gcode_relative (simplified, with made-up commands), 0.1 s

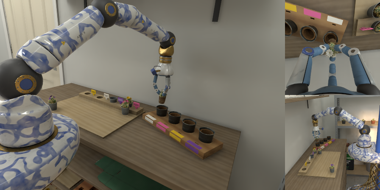R 629 -157 150, -1 0 -100, 61 79 -1, 17, tips 0 -18 147, 11 6 146, -16 9 147. Base. Camera -167 -523 435, 81 49 -33, 53 -84 5

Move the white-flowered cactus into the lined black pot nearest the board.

G91 G1 X-0.5 Y-1.2 Z-1.2 A0.0 B0.0 C0.0 S2.2
